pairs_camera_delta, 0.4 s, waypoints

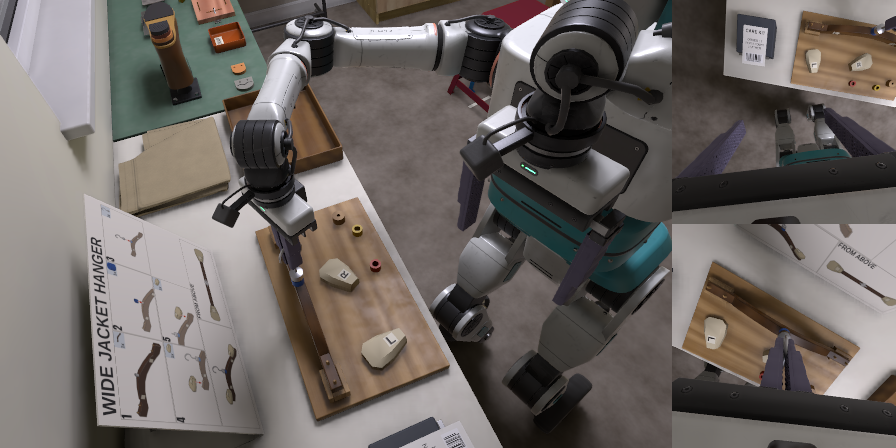R -75 59 807, 9 63 77, -66 -54 52, 5. L 206 34 545, 9 63 77, -61 -58 54, 128. Base. Camera 820, -9 -63 -77

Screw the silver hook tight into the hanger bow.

R: position x=+0 y=+0 z=+0 rotation rx=+4.7 ry=+31.9 rz=+39.0 grip=-5 | L: position x=+0 y=+0 z=+0 | base forward=+0 left=+0 turn_left=+0.0
